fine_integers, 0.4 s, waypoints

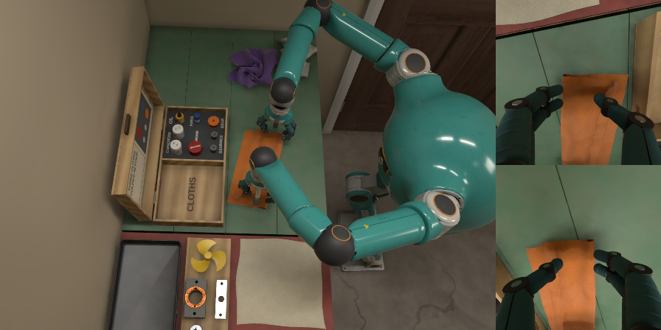R 485 -115 814, 0 0 -100, -97 23 0, 45, tips 0 -32 145, 12 30 147, -12 31 146. L 537 107 814, -1 1 -100, 98 -22 -1, 45, tips 0 32 145, 12 -30 146, -12 -31 146. Base. Camera 614 646 2126, -3 -44 -90, -100 -2 4
48458,-11549,81369,19444,-24640,-32,4525,0,-3182,14547,1151,3049,14651,-1152,3056,14636,53723,10698,81432,-24394,-19598,72,4510,0,3182,14547,1151,-3020,14650,-1151,-3057,14634,0,0,0

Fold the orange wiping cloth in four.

47982,-11371,79425,19495,-24551,-169,4591,0,-3222,14547,1151,3092,14649,-1151,3099,14634,53488,10392,79471,-24537,-19423,163,4577,0,3222,14547,1151,-3064,14647,-1152,-3101,14632,-1,0,0
